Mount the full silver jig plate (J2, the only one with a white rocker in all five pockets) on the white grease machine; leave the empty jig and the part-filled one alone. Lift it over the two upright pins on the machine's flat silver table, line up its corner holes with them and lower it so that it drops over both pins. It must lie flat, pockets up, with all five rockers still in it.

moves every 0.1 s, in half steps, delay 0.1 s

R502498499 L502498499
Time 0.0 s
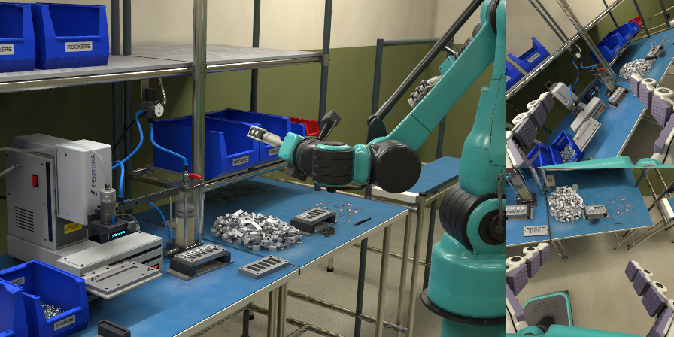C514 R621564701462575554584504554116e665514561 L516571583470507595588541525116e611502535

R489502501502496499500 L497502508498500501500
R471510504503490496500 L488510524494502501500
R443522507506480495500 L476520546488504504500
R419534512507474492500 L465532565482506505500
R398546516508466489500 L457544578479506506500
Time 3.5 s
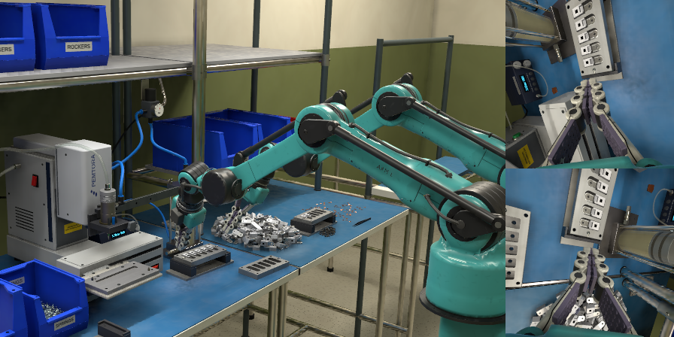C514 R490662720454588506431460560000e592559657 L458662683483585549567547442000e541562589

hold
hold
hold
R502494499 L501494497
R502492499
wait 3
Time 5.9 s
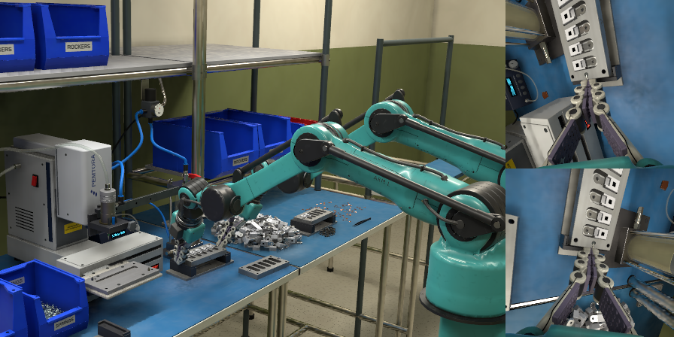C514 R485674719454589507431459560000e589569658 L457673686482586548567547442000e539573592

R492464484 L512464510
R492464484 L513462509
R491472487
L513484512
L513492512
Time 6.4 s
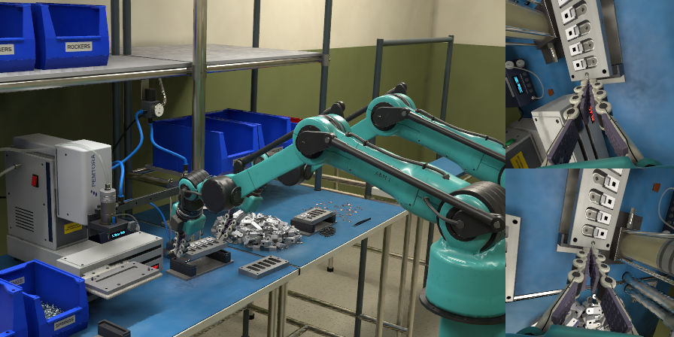C514 R485668719455589508431459560003e589564657 L457668686481586547567547442003e540568592

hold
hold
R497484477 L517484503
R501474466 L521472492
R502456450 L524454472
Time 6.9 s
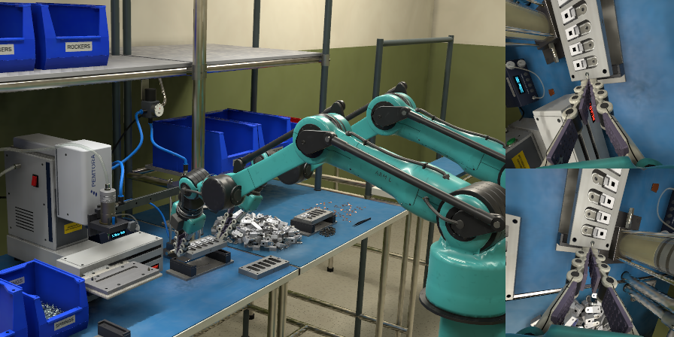C514 R485667719455589508431459560004e590564657 L457667686481586547567547442004e540568591

R499444431 L522442455504500498500
R488434410496496502500 L510434432
R474432392496494502500 L497434414503500496500
R457438380 L480438403503500496500
R446446375497494504500 L469448399503500496500
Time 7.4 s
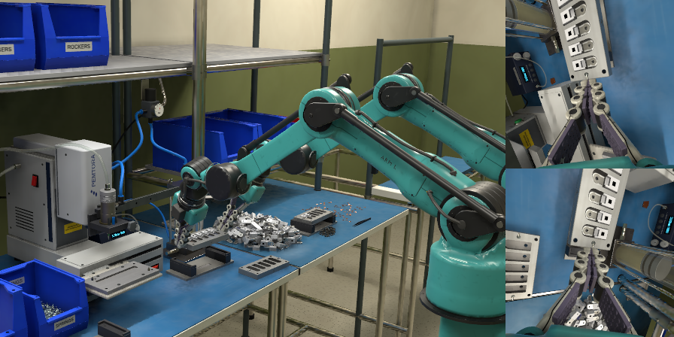C514 R486656706455589507431459559000e591550650 L458656673480586548567547443000e542552584

R437456375 L458458400
R430464376496494504500 L451464399504500498500
R424472377 L446472402504498498500
R421478379495494503500 L441478402
R417484381 L439484406
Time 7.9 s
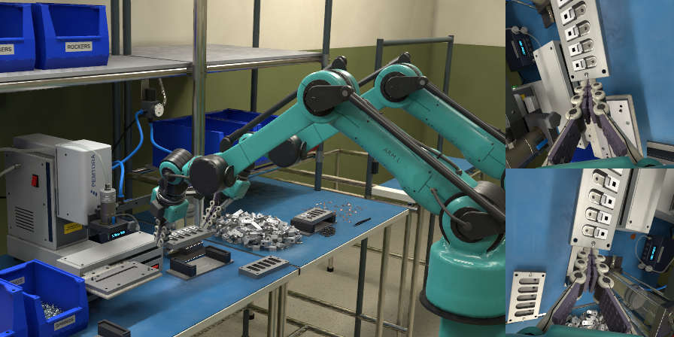C514 R474648682454589506429459558000e588545638 L447648649480586547568547444000e539543572

R413488382497494504500 L435488407504500498500
R410492384 L432492409
R409494387497494504500 L431494412502498499500
R414498393 L432498420
R422500403496494504500 L440500430
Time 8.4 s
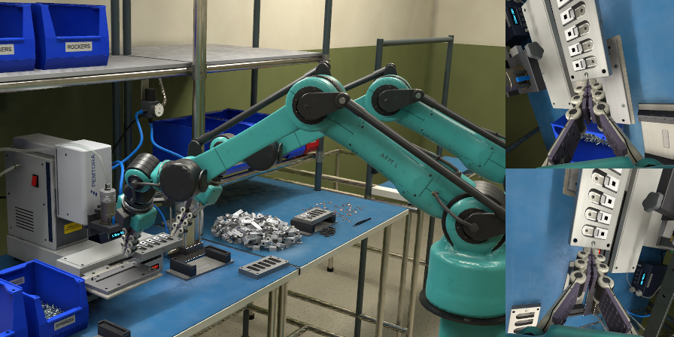C514 R456646660455589506428460556000e580552628 L430646626479586547570547446000e532546562

R433500417 L450500445504500498500
R443500432 L460500460
R457498446 L474498475
R470498459 L485498488
R483496471 L497496499
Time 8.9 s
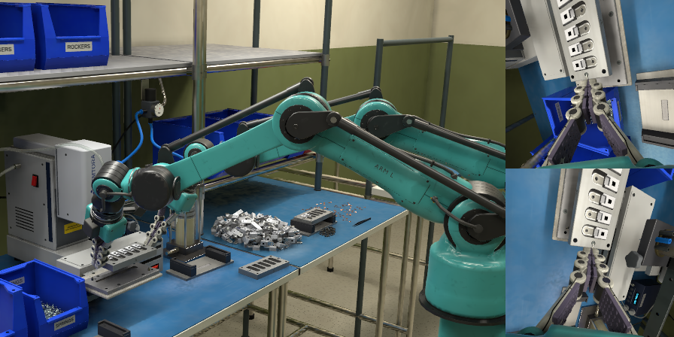C514 R442648646455589505427460555000e574565622 L417648611478586547571547447000e526554555

hold
hold
R496496484 L511494512
hold
hold
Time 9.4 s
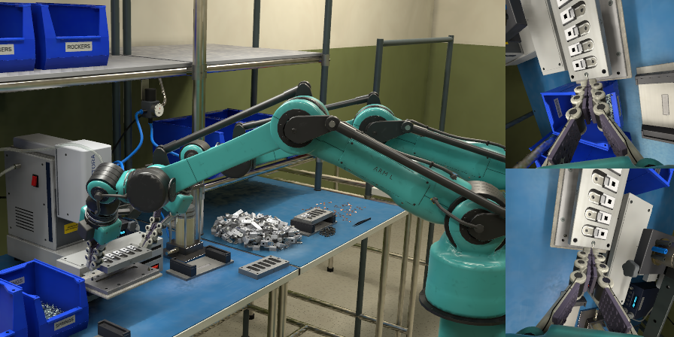C514 R441648644454589504427460555000e573567622 L415648609478586547571547447000e525555555

R497498486 L512498514503502496500
R497502486496498502500 L512502514
R499508485496498500500 L513506513500502496500
R498512483 L513510513500504496500
R498514483494498501500 L513514513500504496500
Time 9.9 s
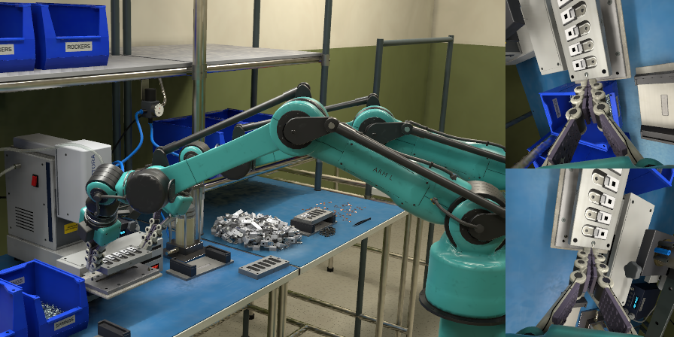C514 R441649644455589504427460555000e573568622 L415649609478586546571546447000e525556555

R498514483494498501500 L513514513502504495500
R499512485 L512512514
R499508485 L512508514503502496500
R497504486 L512504514
R497502486 L512502514
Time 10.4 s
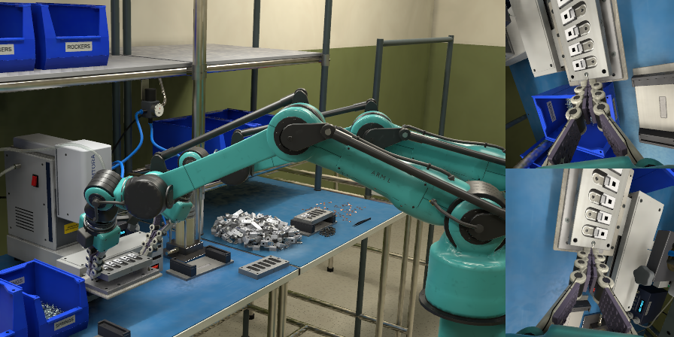C514 R441653644456590503426462556000e572571622 L415652609480587545572544446000e524558555

R497502486 L512502514
R497504486 L512504514
R496504484 L512504514
R496504484 L512504514
R496502484 L512504514
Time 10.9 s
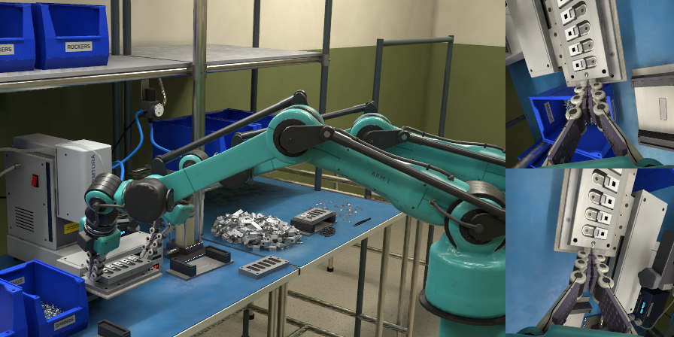C514 R441655644456590503426462556000e572572622 L416655609480587545572544446000e524559555

R497504486 L512504514
R496504484 L512504514
R495504485 L509502513
L512500514
hold
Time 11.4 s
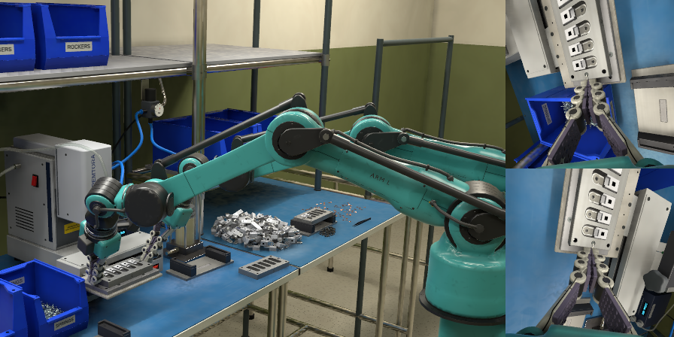C514 R441657644456590503426462556000e571574622 L416656609480587545572544446000e523561555

hold
R498498492 L506496508
R501498497 L504496503
R506498504496498502500 L500496496
R511494508 L497492490
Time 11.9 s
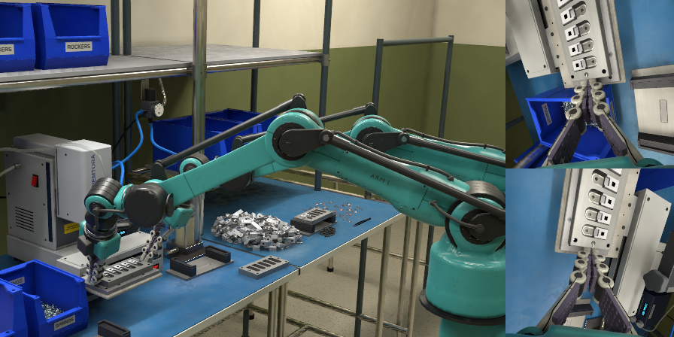C514 R441657644456590502426462556000e572573622 L416657609480587546572544446000e523561555

R516482510 L496482484
R521466510500500500540 L499466480500500500540
R530444501500500500540 L510444475500500500540
R537426493500500500540 L520424469500500500540
R546414481500500500540 L533412463500500500540
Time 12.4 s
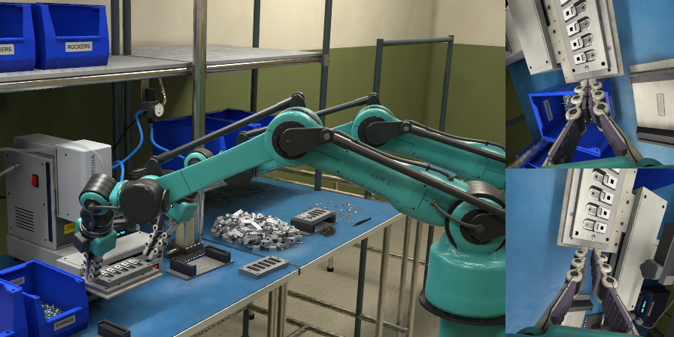C514 R444653645455589501426462556016e574566623 L415652606482587546572544446000e523559553

R553412476500500500540 L541412461500500500540
R554422473500500500540 L544424462500500500540
R548438476500500500540 L541438466500500500540
R537458479500500500522 L533458472500500500540
R527474486 L523472479500500500531
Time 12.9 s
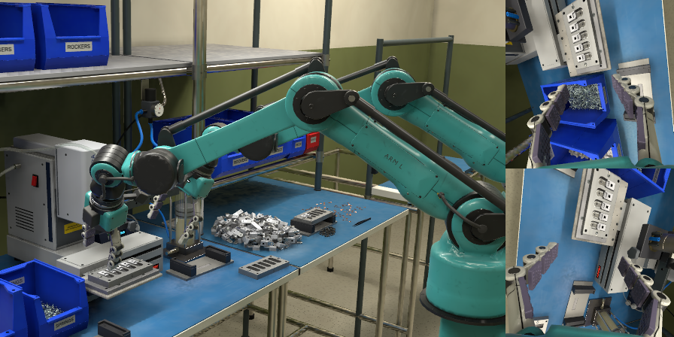C514 R453637641455589501426462556097e582545620 L422637598481587546572544446072e531542549

R517486494
R508492498 L507492496
hold
hold
hold
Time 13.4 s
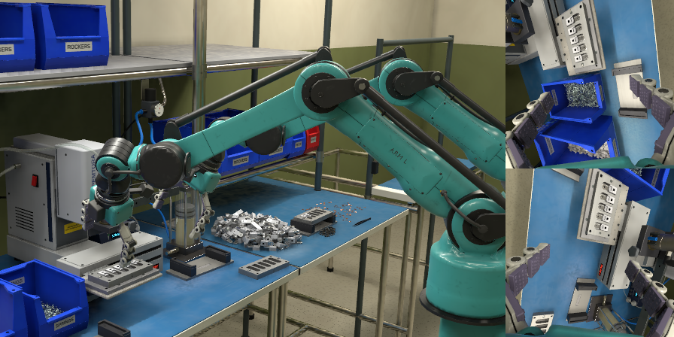C514 R457633638455589501426462556116e585541619 L425632595481587546572544446116e534538547

hold
hold
R505496502 L504494503
hold
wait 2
R503496501
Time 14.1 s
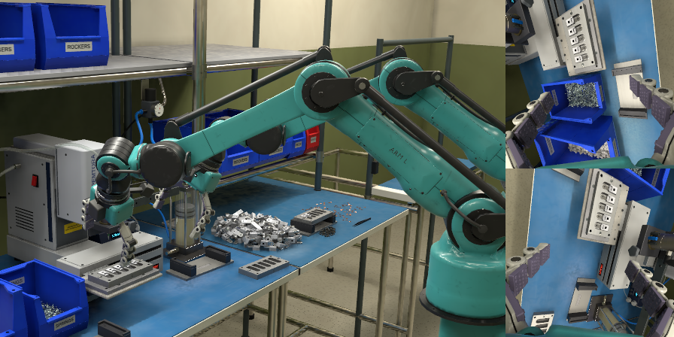C514 R458633638455589501426462556116e585540619 L426632595481587546572544446116e534538547

hold
hold
hold
hold
hold
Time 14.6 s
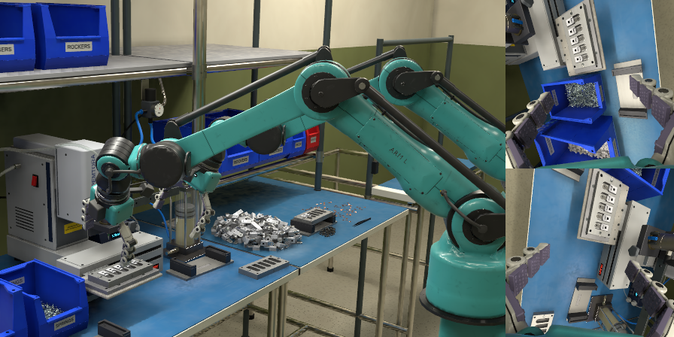C514 R458633638455589501426462556116e585540619 L426632595481587546572544446116e534538547

done
